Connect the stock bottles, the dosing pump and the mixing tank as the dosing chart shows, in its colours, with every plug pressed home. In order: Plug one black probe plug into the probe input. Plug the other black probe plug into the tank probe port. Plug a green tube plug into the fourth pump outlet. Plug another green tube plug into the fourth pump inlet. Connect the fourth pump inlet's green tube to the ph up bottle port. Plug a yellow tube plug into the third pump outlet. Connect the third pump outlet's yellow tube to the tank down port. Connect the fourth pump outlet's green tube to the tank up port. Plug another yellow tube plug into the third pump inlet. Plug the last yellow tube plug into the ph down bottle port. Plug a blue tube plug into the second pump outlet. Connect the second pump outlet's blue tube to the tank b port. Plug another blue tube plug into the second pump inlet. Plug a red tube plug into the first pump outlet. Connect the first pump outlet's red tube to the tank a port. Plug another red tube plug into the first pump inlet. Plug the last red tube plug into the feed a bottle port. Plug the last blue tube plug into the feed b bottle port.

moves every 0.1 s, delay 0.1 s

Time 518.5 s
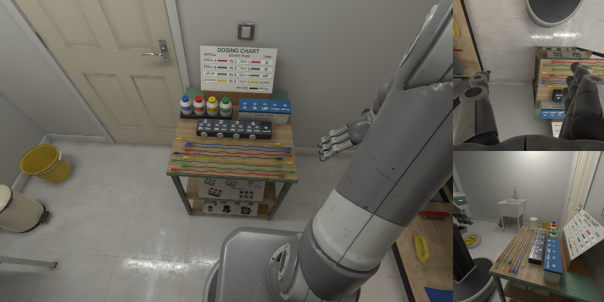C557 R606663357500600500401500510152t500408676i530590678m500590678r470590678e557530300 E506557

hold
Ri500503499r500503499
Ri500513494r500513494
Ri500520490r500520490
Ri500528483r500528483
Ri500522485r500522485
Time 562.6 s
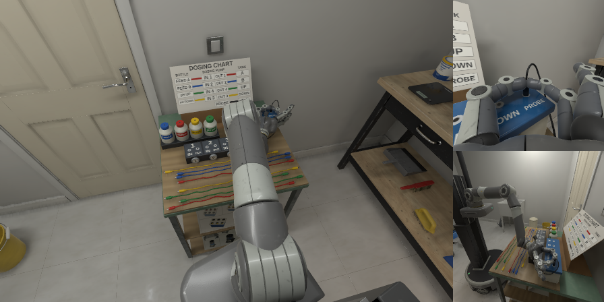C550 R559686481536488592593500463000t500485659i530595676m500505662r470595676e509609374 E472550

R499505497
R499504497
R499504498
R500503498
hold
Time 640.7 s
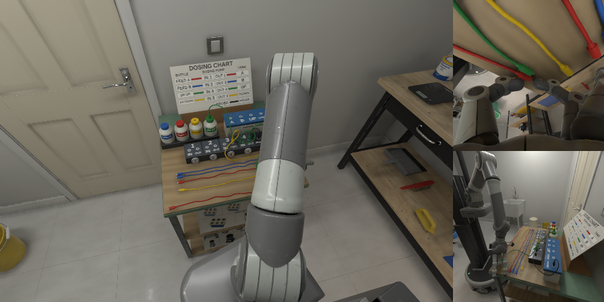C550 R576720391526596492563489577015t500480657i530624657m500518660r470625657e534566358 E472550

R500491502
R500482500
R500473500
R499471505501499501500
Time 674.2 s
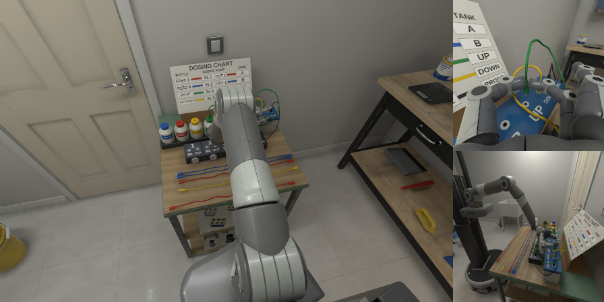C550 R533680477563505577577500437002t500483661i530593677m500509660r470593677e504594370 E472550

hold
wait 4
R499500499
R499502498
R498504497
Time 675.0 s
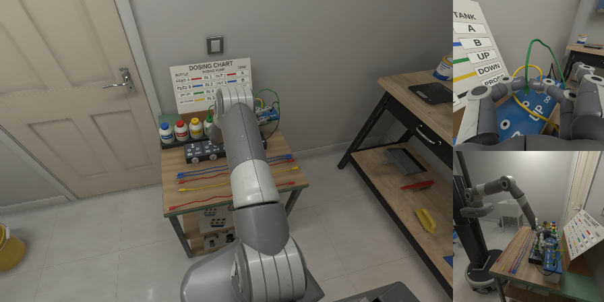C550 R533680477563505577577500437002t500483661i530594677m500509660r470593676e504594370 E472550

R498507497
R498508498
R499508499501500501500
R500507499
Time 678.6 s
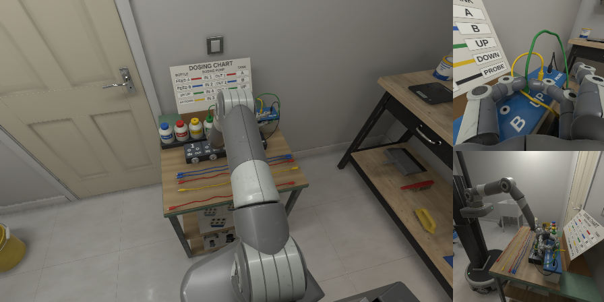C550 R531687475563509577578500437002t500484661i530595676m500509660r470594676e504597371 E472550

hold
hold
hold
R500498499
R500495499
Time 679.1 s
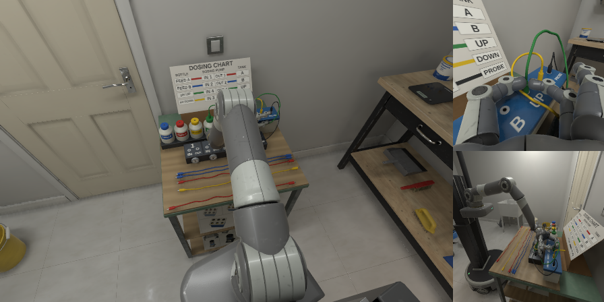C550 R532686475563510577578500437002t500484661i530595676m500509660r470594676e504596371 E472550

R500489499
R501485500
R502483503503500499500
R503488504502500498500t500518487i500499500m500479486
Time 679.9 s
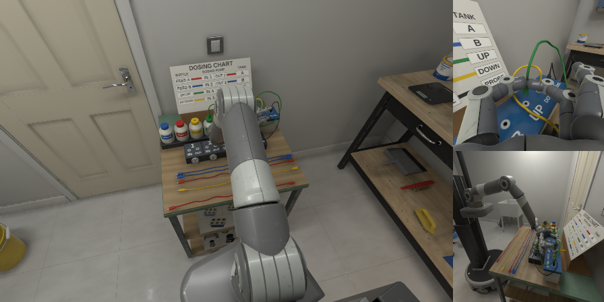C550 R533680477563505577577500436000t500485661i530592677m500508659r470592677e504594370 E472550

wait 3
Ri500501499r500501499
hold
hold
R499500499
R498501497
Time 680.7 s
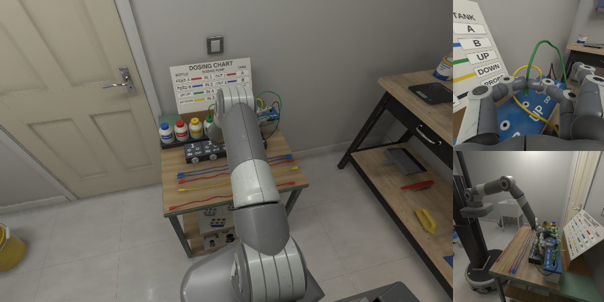C550 R533680477563505577577500436000t500485661i530593676m500508659r470594676e504594370 E472550

R498503496500499500500
R498505496
R499507497
R499508498
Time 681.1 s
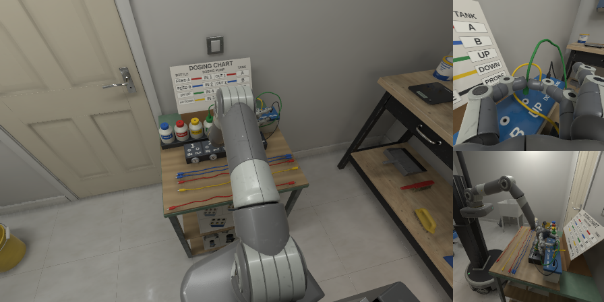C550 R532681476563505578578500437000t500485660i530594676m500508659r470594676e504595370 E472550

R500507499
R500506500
R500506500
R499506499t500510494i500501500m500487492
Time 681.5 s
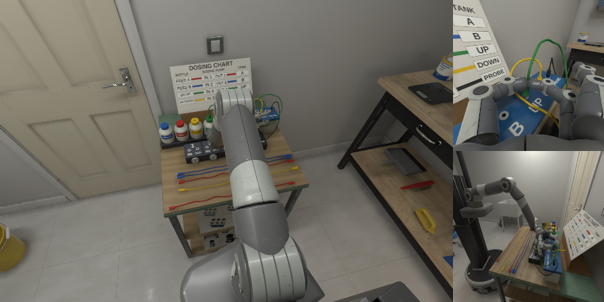C550 R532684476563505578578500437000t500487659i530594676m500508660r470594676e503597371 E472550

R499506499t500511493m500484490
R499506500498500501500t500513492m500482488
R498507500497500502500t500514491m500480486
R498507499497500502500t500515490m500477485
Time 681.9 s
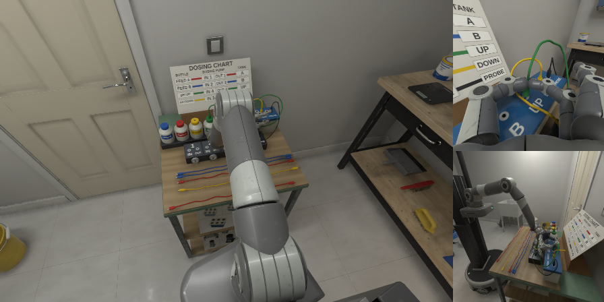C550 R532684476563506578578500437000t500487659i530595676m500509660r470594676e504597371 E472550

R498509499497500502500t500516489m500475482
R498510499
R498513497t500517489
R497515496
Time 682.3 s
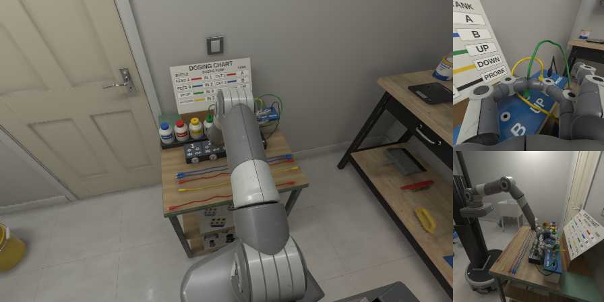C550 R532684477563509577578500437000t500488659i530595676m500509661r470594676e504596371 E472550

R496516496
R496516495
hold
hold
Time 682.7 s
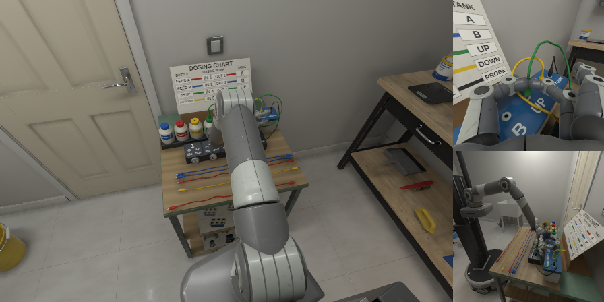C550 R532684477563508578578501437000t500489659i530595676m500509661r470594676e504596372 E472550

R498514496
R498512497
R499511496
hold
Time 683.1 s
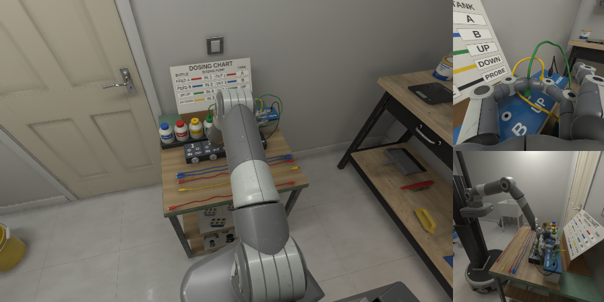C550 R532684477563508578578501437000t500489659i530595676m500509661r470594676e504596371 E472550

hold
R499511497
hold
R499509496
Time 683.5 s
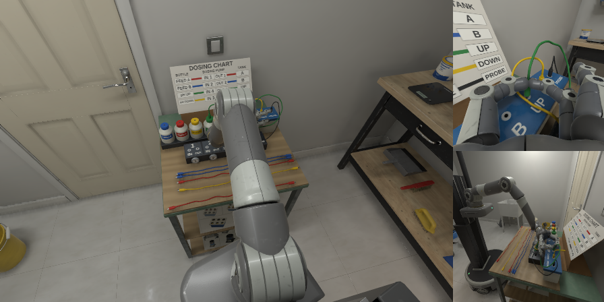C550 R532684477563509578578501437000t500489659i530595676m500509661r470594676e504596371 E472550

R499506496t500517488m500473481
R499500498
R500494499e504493499
R501489501501500499500
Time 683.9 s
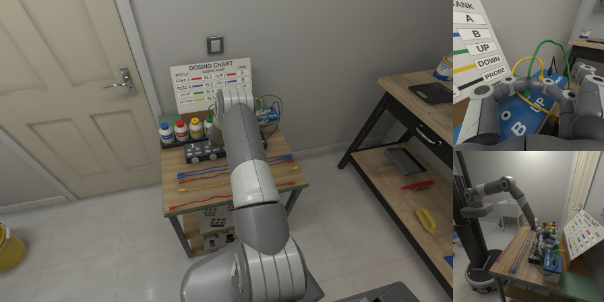C550 R532684476563510577578500437000t500489659i530595676m500509662r470594676e505594370 E472550

R504488503503500498500t500514490i500498501m500477484r500499501
R503493503503500497500t500511493i500496502m500482489r500496502
R502498502t500509494i500497501m500486491r500497501
R501500501i500499500r500499500
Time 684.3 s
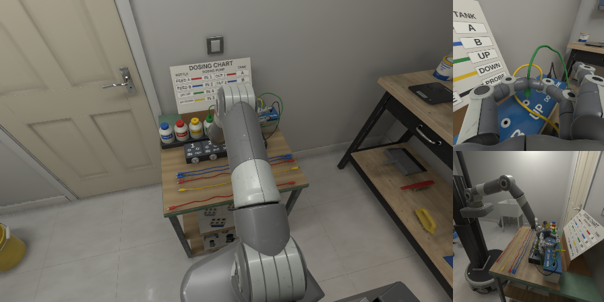C550 R533680477563506578578500437000t500488659i530593677m500509662r470594677e505593370 E472550

Ri500501499r500502499
hold
hold
hold
Ri500502500
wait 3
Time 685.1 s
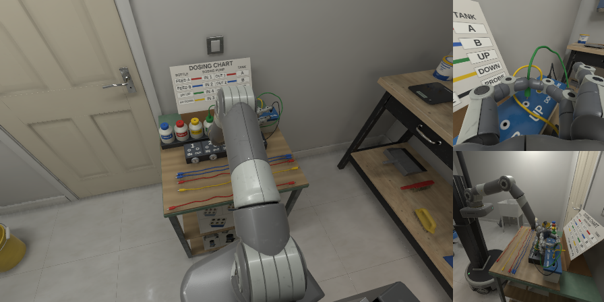C550 R533680477563505578578500437000t500488659i530595676m500509662r470593677e505594370 E472550

R499501501501500500500
R499503501
R500505501500501500500
R500506501
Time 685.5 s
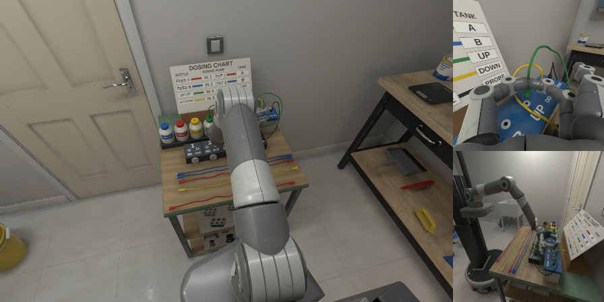C550 R533681478563505577577500437000t500488659i530595677m500509662r470593677e504596371 E472550

R499507500
R500507500
R500505500
R500505500
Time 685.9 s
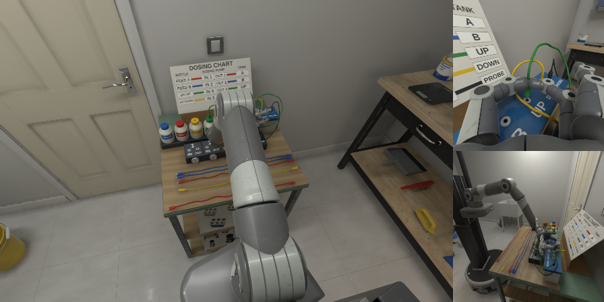C550 R533684478564505577577500436000t500488659i530595677m500509662r470593677e504598371 E472550

R500504500
R499503499
R498503497499500501500
R496502494497500502500t500511493m500483489r500501500
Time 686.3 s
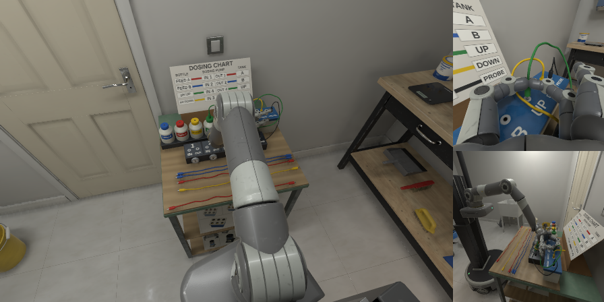C550 R533684478564505577577500436000t500488659i530595677m500509662r470593677e504599371 E472550

R494503492497500503500t500512492m500481487
R494504494498500502500t500514490m500478485
R495506496498500501500t500516489m500476483
R495508497t500517488m500474481
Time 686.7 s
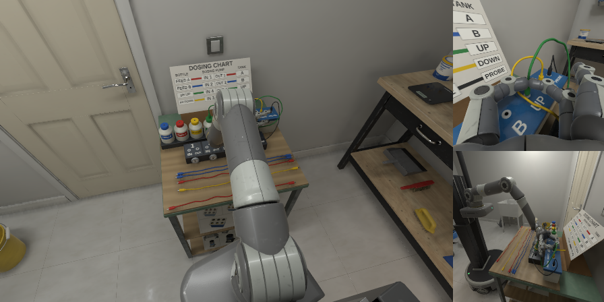C550 R531685476563509577577500436000t500488660i530595677m500509662r470595677e504596371 E472550

R496510496t500518487m500473480
R496510496
R496508496
hold
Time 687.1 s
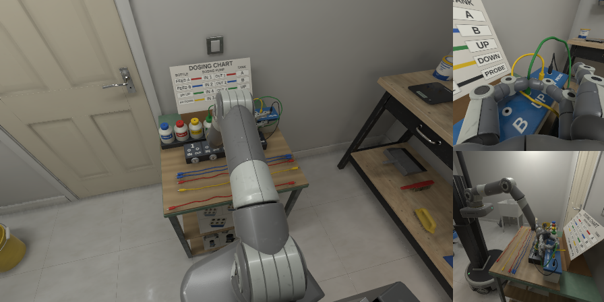C550 R531686476564509577577500436000t500488660i530595677m500509662r470594677e503597371 E472550

R496506496
R497504496
R497502497
hold
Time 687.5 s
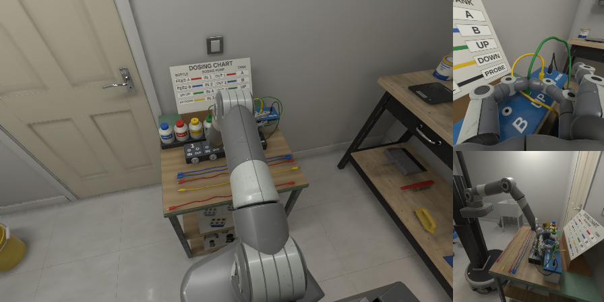C550 R531686475563509577577500436000t500488660i530595677m500509662r470594677e503597371 E472550

R498502497
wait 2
R498501497t500516488i500503498m500475482r500503498
Rt500506494i500514492m500488490r500515492
Rt500495498i500519489m500503496r500524486
Rt500491500i500525483m500509498r500521486
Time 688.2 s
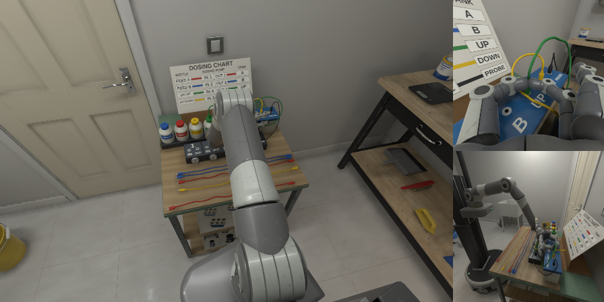C550 R531686475563509577577500436000t500488660i530598675m500509662r470598675e503597371 E472550

R496500497t500491500m500510499r500518486
R496499496t500494499i500512491r500515487
R493498491m500503501r500513488
R489495485500500501500t500500499r500509492
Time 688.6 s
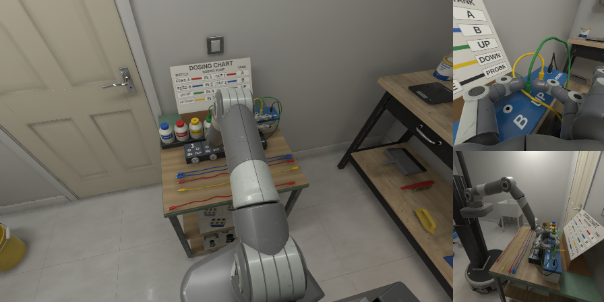C550 R530686474563510577577500436015t500480658i530624658m500518660r470626656e503595370 E472550

R486488483498500502500
R488481483495500504500r500503497e504467490
R494475485490499508500r500498502e517453485
R501473485486497511500r500494506e528444479
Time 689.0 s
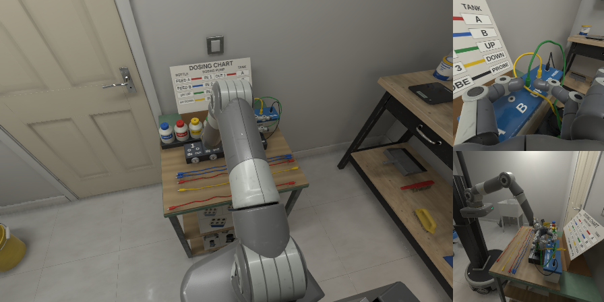C550 R525681468562515577578500437015t500480658i530625657m500519661r470631650e503586367 E472550

R505473479484493512500e544440472
R508475472482490512500e551440464
R511480466481487512500e546443457
R512487461480485511500r500499501e538449452
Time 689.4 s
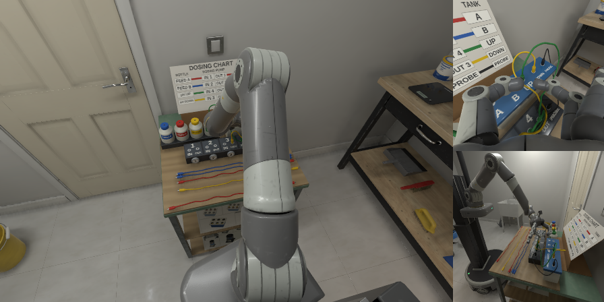C550 R526669456547546575585500447015t500480658i530625657m500519661r470626656e523555351 E472550

R514493459481482509500e533457452
R516496459483480507500e529466454
R519498464485478505500e529475460
R520499470487476504500
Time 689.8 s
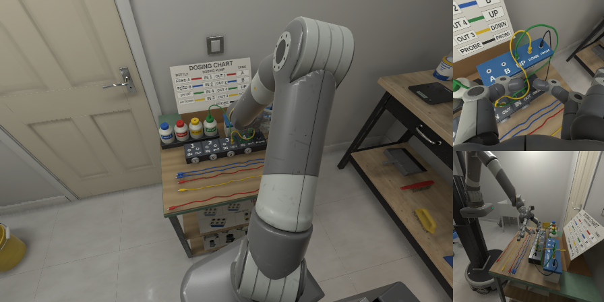C550 R531667441524567570595499468015t500480658i530625657m500519661r470625657e533542336 E472550

R523500476488474502500
R527500481487472501500
R528499486486471500500
R527499489486471498500
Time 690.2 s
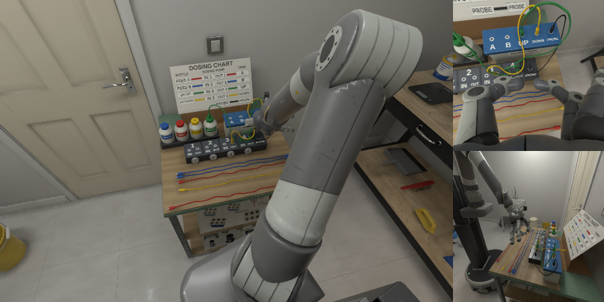C550 R540667429497580560600499506015t500480658i530625657m500518661r470625657e546537323 E472550

R527499489487471496500
R527499489487472495500
R527499489487472494500
R526500490488472492500
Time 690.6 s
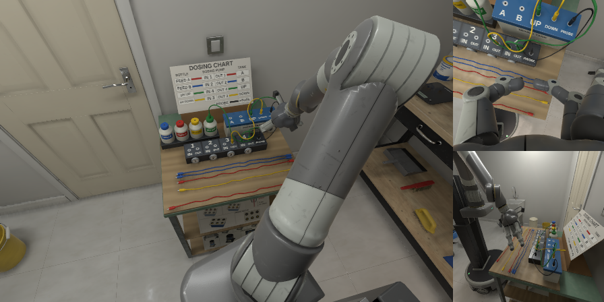C550 R550667424480590538588499548015t500480658i530625657m500519661r470625657e551539324 E472550

R525500490490472491500
R525499489491472490500
R525501489491472489500
R524503490493472488500
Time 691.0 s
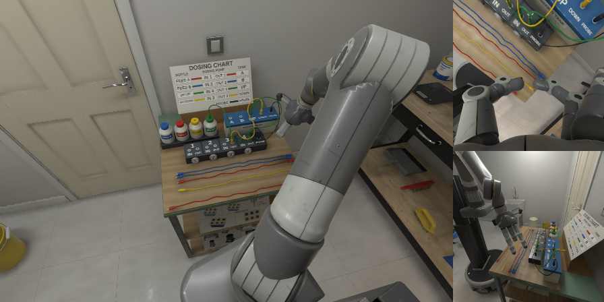C550 R561667418481597515560499580015t500480658i530625657m500519661r470625657e554544329 E472550

R523511490494472487500
R523521488495472486500
R522533488497473486500
R522544489499473487500
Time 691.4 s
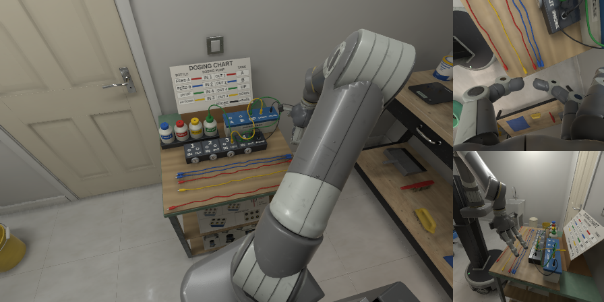C550 R571672413496600501521500598015t500480658i530625657m500519661r470625657e553547333 E472550

R519551490500477489500
R515554492501482491500
R510551494501488493500e504521519
R505545497501494496500
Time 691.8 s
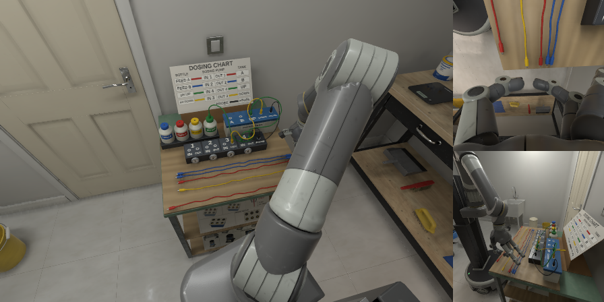C550 R580693409511599502486500599015t500480658i530625657m500519661r470625657e555554340 E472550

R502535499501497498500
R501522500
R500511500
hold
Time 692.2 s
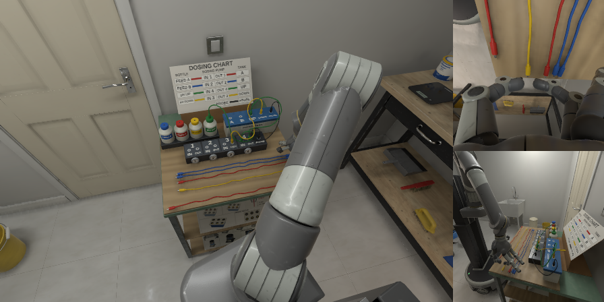C550 R581709408514599503480500598015t500480658i530625657m500519661r470625657e557562347 E472550

hold
hold
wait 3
R499502499
R498504499
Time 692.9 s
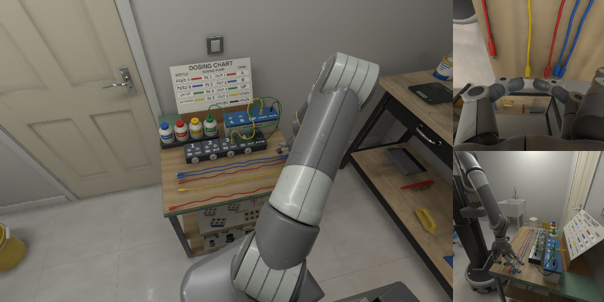C550 R581710408515599503480500598015t500480658i530625657m500519661r470625657e556563347 E472550

R495509498500499500500
R494513498500498499500
R494516498500498499500
R495517499
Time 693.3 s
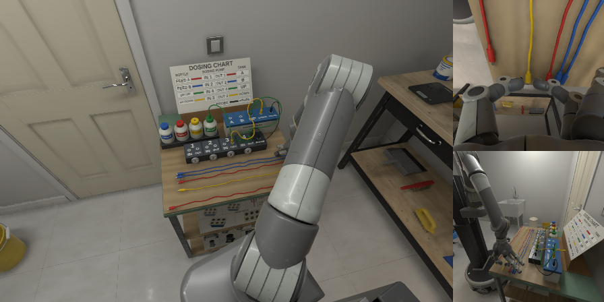C550 R579714407515599503478500598015t500480658i530625657m500519661r470625657e555564349 E472550

R497515499
R499511500t500504500m500495499
R500506500t500505500
Rm500495500
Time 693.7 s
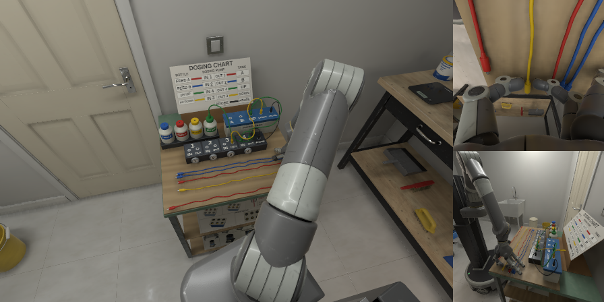C550 R578720407515599503477500597012t500481658i530625657m500516660r470625657e555568352 E472550

Rt500504500m500495500
R500500500t500503500m500495500
Rt500503500m500495500
Rt500499500m500499500
